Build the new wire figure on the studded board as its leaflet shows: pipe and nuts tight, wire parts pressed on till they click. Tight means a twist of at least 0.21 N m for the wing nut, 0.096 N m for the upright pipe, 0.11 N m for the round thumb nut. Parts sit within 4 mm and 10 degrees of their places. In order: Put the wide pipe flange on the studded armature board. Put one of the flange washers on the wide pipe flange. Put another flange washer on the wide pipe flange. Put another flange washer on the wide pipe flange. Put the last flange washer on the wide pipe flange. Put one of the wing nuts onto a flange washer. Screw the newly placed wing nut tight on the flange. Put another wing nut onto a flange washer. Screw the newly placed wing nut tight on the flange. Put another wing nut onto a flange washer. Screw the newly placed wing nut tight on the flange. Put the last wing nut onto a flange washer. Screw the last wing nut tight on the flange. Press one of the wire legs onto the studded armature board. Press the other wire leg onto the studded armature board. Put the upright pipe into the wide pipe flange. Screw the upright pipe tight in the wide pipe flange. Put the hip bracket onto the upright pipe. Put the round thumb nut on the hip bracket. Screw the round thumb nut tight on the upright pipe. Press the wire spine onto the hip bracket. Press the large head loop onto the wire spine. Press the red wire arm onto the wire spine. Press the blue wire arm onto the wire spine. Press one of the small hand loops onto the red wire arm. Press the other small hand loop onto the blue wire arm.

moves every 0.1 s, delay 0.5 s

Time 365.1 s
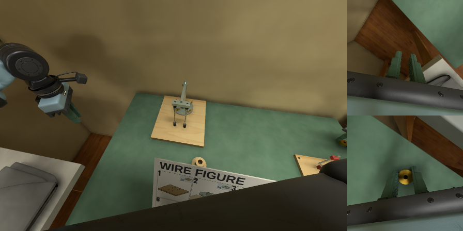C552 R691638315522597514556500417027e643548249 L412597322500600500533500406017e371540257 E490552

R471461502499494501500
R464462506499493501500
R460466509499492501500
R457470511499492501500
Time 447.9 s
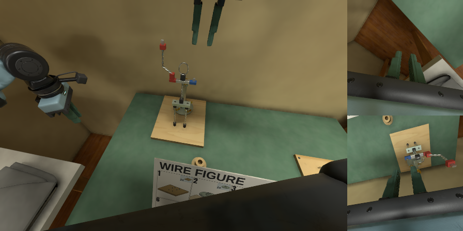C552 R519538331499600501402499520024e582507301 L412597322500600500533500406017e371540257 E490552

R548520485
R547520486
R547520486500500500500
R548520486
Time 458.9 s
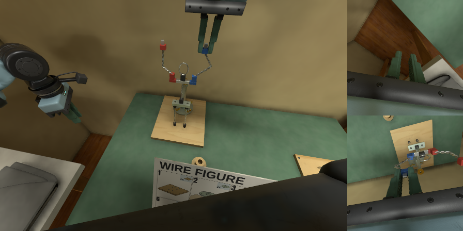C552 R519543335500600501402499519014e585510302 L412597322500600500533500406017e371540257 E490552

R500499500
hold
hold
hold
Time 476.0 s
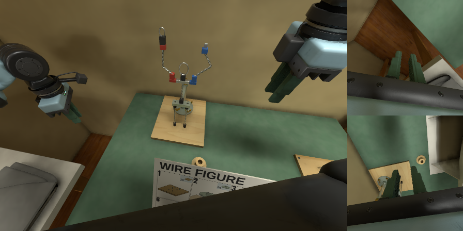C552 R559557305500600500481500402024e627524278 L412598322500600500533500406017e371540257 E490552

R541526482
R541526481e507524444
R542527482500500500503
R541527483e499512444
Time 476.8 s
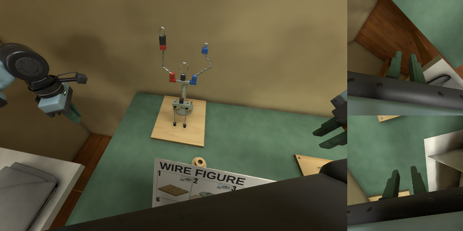C552 R596580287500600500481500402024e646547234 L412597322500600500533500406017e371540257 E490552

R542526483e489505468
R543526483e489506473 Le500499500
R542525484e491503478
R543526484e493501484
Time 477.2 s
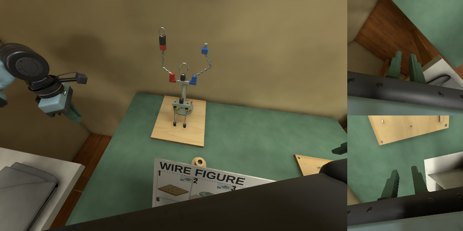C552 R614592280499600500481499402027e644550210 L412598322500600500533500406017e371541257 E490552

R543526484e494504488
R543525485e496504491
R543526485e497505496 Le500502500
R542528486e499506500 Le501496501
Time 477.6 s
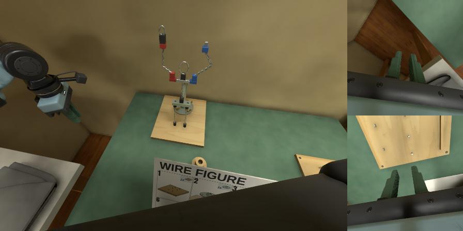C552 R633603272499600500481499402027e639551195 L412597322500600500533500406017e371540256 E490552

R534528489e501507504
R522526494
R512519498
R504509499
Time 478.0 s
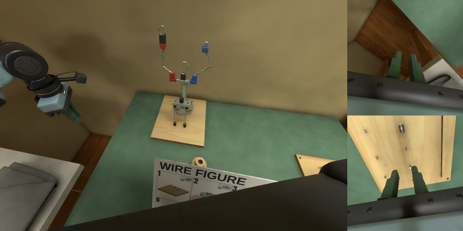C552 R652615264499600500481499402027e636552190 L412597322500600500533500406017e371540256 E490552

hold
hold
hold
R501501500
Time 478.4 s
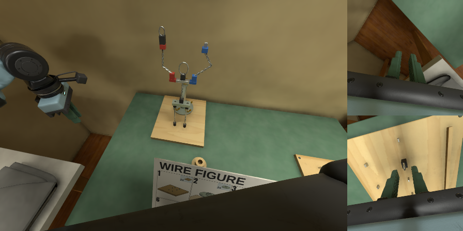C552 R667627259499600500481499402027e636555191 L412597322500600500533500406017e371539256 E490552

R501504500500501500500
R500508500
R500510500
R500507500
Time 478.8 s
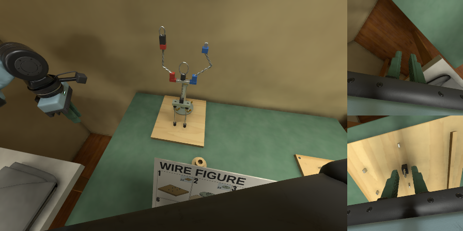C552 R668630259500600500481500402027e637556192 L412597322500600500533500406017e371539257 E490552

hold
hold
hold
R500500500500500499473
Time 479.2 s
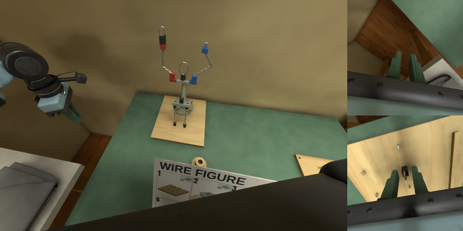C552 R668632259499600500480499402027e637556192 L412597322500600500533500406017e371539256 E490552

hold
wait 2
R500496500e499503499
R500488500
R495483503
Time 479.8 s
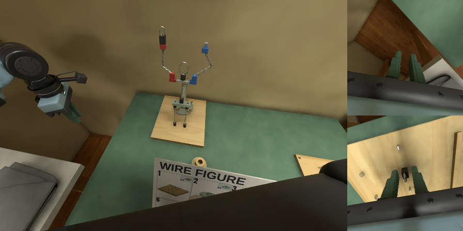C552 R668633259500600500480500402022e637556192 L412597322500600500533500406017e371539256 E490552

R486482507500500501500
R475479513e500497499
R466475518e501498501
R461473520e503495504
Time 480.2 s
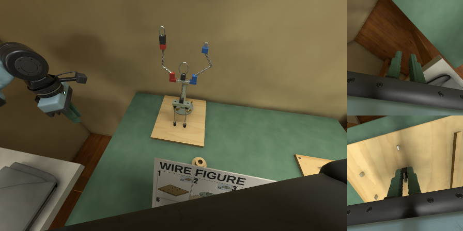C552 R668633259500600500480500402011e637557192 L412597322500600500533500406017e371539256 E490552

R459473521e505495508
R459474521e507495513
R459474521e508496518
R459473521e509497521
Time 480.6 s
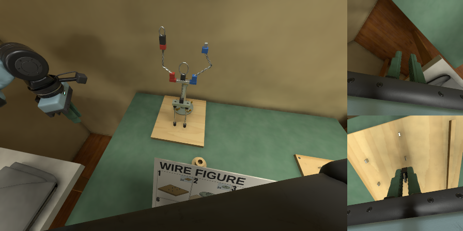C552 R662625262500600500480500402011e637555191 L412597322500600500533500406017e371540257 E490552

R459473521e509498526
R459474521e510496530
R459474522e510495534
R458475521e509495539
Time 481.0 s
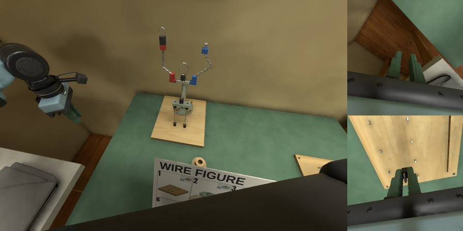C552 R644612271500600500480500402011e639553195 L412597322500600500533500406017e371540257 E490552

R459474521e507494543
R459474520
R458473521
R459474520
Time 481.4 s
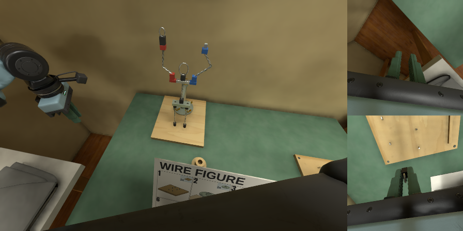C552 R626601281500600500480500402011e643551206 L412597322500600500533500406017e371540257 E490552

R459474521
R458474521
R458474521
R459474520
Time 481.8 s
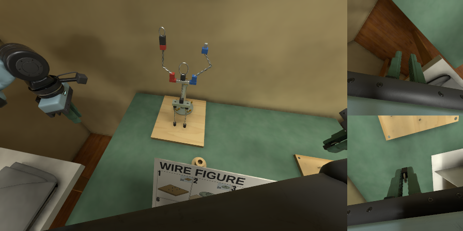C552 R608589290500600500480500402011e646548225 L412597322500600500533500406017e371540257 E490552

R459473520
R459474521e474478545
R459474521e471477542
R458473520e469477538
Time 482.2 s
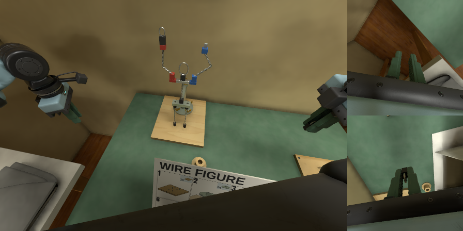C552 R590577300500600500480500402011e644542249 L412597322500600500533500406017e371540257 E490552

R458474520
R459474520
R459474520
R459474520501499500500e460474523
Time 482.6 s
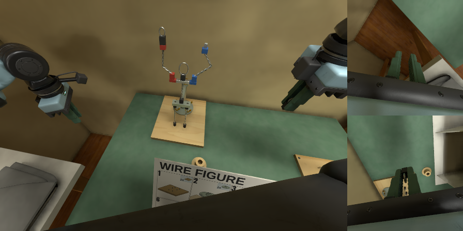C552 R572565309500600500480500402011e634533271 L412597322500600500533500406017e371540257 E490552

R459474521e460470517
R459474521e458474515
R459476520e456480514
R463479519
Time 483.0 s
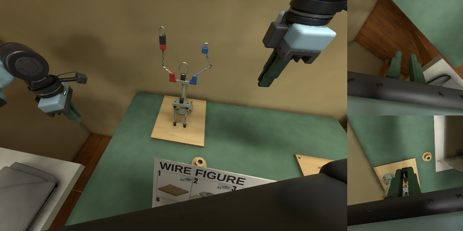C552 R551552319500600500480500402011e614521290 L412597322500600500533500406017e371539257 E490552

R470484515
R481491510
R492497504
hold
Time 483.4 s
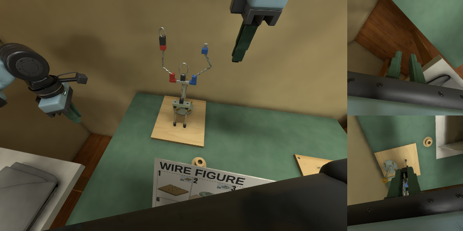C552 R535542327500600500481500402011e600512296 L412598322500600500533500406017e371540257 E490552

hold
hold
R499500501
R497500501
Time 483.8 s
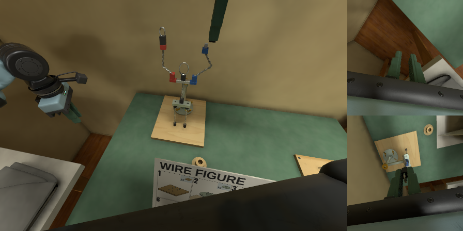C552 R522535334500600500481500402011e585507300 L412597322500600500533500406017e371540257 E490552

R495501501
R495502502
R497502501
R499502500
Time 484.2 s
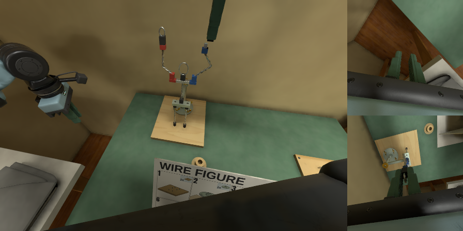C552 R521535334500600501481501402011e585507300 L412597322500600500533500406017e371540257 E490552

R500503500
R500503500
R500504500
R500505500
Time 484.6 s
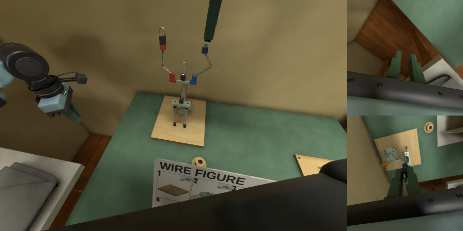C552 R520535335500600500481500402011e583507301 L412597322500600500533500406017e371540257 E490552

R500506500
R500505501
R500503501
R500503500
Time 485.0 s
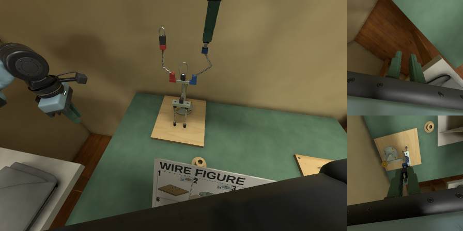C552 R519536335500600501481501402011e583508301 L412597322500600500533500406017e371540257 E490552

R500503500
R500503500
R500505500
R500506501
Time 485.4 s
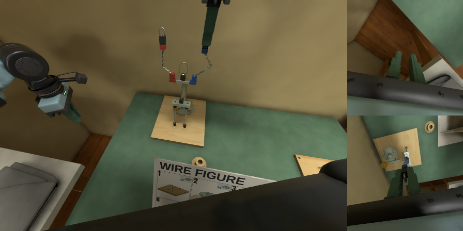C552 R519538335500600500481500402011e584509301 L412597322500600500533500406017e371540257 E490552

R500507501
R500508501
R499509501
hold
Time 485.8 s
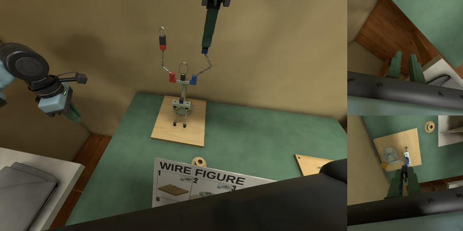C552 R519539335500600501481501402011e584509301 L412597322500600500533500406017e371540257 E490552

hold
R500504501
R500501501
hold
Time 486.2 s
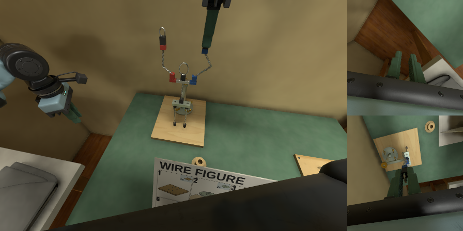C552 R520539335500600501481501402011e584509302 L412597322500600500533500406017e371540257 E490552

hold
hold
R499499501
hold
hold
